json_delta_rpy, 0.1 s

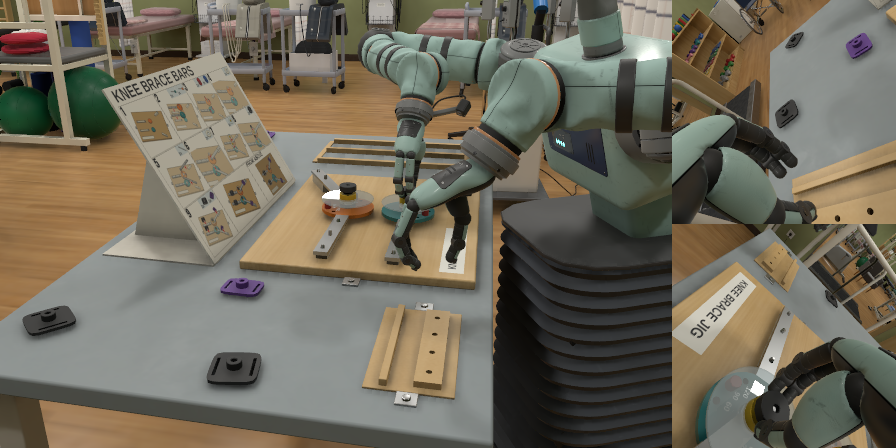R 425 -24 70, 0 -1 -100, 58 81 -1, 23, tips 12 22 104, 20 57 105, 5 58 106. L 521 360 124, 0 0 -100, -100 0 0, 31, tips 13 -18 104, 20 -61 105, 5 -62 105. Base. Camera 759 996 432, -18 -91 -37, -98 20 -1

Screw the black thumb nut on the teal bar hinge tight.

{"right": {"position": {"x": 0.0, "y": 0.0, "z": -0.4}, "rotation": {"roll": 0.0, "pitch": 0.1, "yaw": -10.4}, "grip": 0.10, "thumb": {"thumb_x": 0.2, "thumb_y": -2.6, "thumb_z": 0.5}, "index": {"index_x": -0.1, "index_y": 1.0, "index_z": 0.2}, "middle": {"middle_x": 0.1, "middle_y": 1.2, "middle_z": 0.1}}, "left": {"grip": 0.38}}
